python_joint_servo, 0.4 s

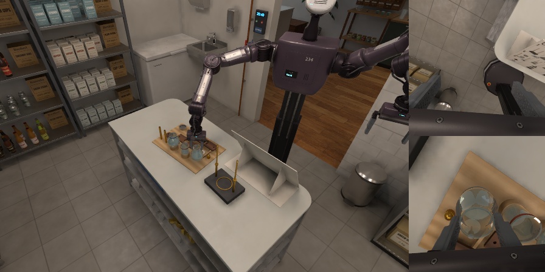R joints 75 53 -110 65 -57 4 83, 504 -427 124, 0 0 -100, 39 -92 0, 51. L joints -23 139 22 90 -78 44 115, 483 393 535, 0 0 -100, 0 -100 0, 110. Torso joints 920. Base. Camera 1386 108 1087, -67 -37 -65, -48 88 0
right.servo_j([1.311, 0.921, -1.928, 1.139, -0.987, 0.074, 1.444])
right.gripper.move(0.051)
left.servo_j([-0.402, 2.429, 0.381, 1.579, -1.364, 0.768, 2.009])
left.gripper.move(0.110)
torso.move(0.920)
base.move(0.000, 0.000, 0.000)

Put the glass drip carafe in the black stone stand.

right.servo_j([1.481, 0.986, -1.900, 1.422, -1.162, 0.005, 1.620])
right.gripper.move(0.040)
left.servo_j([-0.402, 2.433, 0.381, 1.574, -1.367, 0.772, 2.005])
torso.move(0.918)
